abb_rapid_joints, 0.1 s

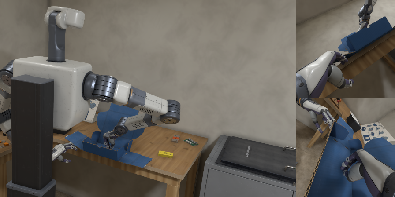R joints 62 50 -106 110 25 -26 28, 452 -116 867, 21 -1 -98, 43 90 8, 0, tips 12 40 121, 24 45 123, 6 50 126, -10 42 60, -22 40 55. L joints 27 35 -112 82 84 80 -37, 380 88 811, 77 -43 -47, -40 23 -88, 59, tips 15 -9 124, 24 -84 125, 7 -83 125, -9 -40 65, -21 -39 59. Torso joints 819. Base. Camera -1101 -704 1630, 94 24 -26, 27 -96 10
T_ROB_R: MoveAbsJ [62.1,50.2,-106.2,110.4,24.7,-25.5,27.8], vmax, fine, tool0;
T_ROB_R: g_MoveTo 0.0;
T_ROB_R: Set_thumb [11.9,40.4,121.2];
T_ROB_R: Set_index [23.7,45.0,123.2];
T_ROB_R: Set_middle [5.7,50.0,125.6];
T_ROB_R: Set_ring [-9.7,41.7,59.9];
T_ROB_R: Set_little [-21.6,40.3,54.5];
T_ROB_L: MoveAbsJ [27.3,35.5,-111.6,81.6,84.2,79.7,-37.3], vmax, fine, tool0;
T_ROB_L: g_MoveTo 59.4;
T_ROB_L: Set_thumb [14.7,-9.3,124.5];
T_ROB_L: Set_index [23.7,-84.0,125.4];
T_ROB_L: Set_middle [6.7,-83.3,125.0];
T_ROB_L: Set_ring [-9.5,-40.2,65.5];
T_ROB_L: Set_little [-21.0,-38.8,59.1];
Set_torso [819.4];
Set_base [0.0,0.0,0.0];

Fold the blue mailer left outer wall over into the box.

T_ROB_R: MoveAbsJ [61.3,50.0,-106.3,109.7,24.2,-25.3,27.8], vmax, fine, tool0;
T_ROB_R: Set_thumb [12.5,40.7,121.5];
T_ROB_R: Set_index [26.4,50.8,125.8];
T_ROB_R: Set_middle [5.6,47.9,124.6];
T_ROB_R: Set_ring [-9.8,41.7,59.6];
T_ROB_R: Set_little [-20.9,40.4,53.9];
T_ROB_L: MoveAbsJ [34.2,41.0,-114.4,90.2,82.6,74.6,-36.6], vmax, fine, tool0;
T_ROB_L: g_MoveTo 59.9;
T_ROB_L: Set_thumb [14.9,-9.5,124.7];
T_ROB_L: Set_index [23.6,-84.0,125.3];
T_ROB_L: Set_middle [6.6,-85.2,126.0];
T_ROB_L: Set_little [-20.8,-38.8,59.3];
Set_base [-0.1,0.0,0.0];
